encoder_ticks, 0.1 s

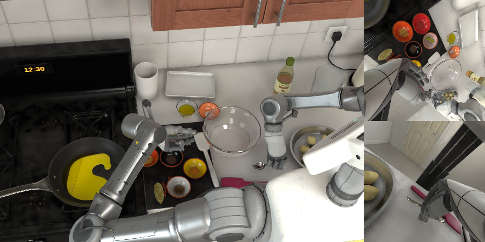R joints 68 29 -96 71 -67 81 48, 471 -71 43, 0 0 -100, -100 1 0, 0, tips 19 46 122, 20 60 123, 7 47 73, -10 45 66. L joints 8 58 -9 126 89 -72 129, 507 244 223, 9 -98 -18, -15 -19 97, 21, tips 15 -32 134, 25 -69 135, 7 -70 135, -11 -44 71. Torso joints 931. Camera -351 432 1433, 60 -11 -79, -14 -99 3
2825,2383,959,2861,1289,2969,2599,0,19,46,122,20,60,123,7,47,73,-10,45,66,2135,2710,1944,3486,3066,1226,3513,21,15,-32,134,25,-69,135,7,-70,135,-11,-44,71,931

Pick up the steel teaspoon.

2825,2384,959,2863,1289,2969,2599,0,19,49,121,20,56,122,7,47,74,-10,45,66,2135,2709,1943,3487,3064,1226,3514,21,16,-31,134,25,-69,135,7,-69,135,-11,-44,71,931
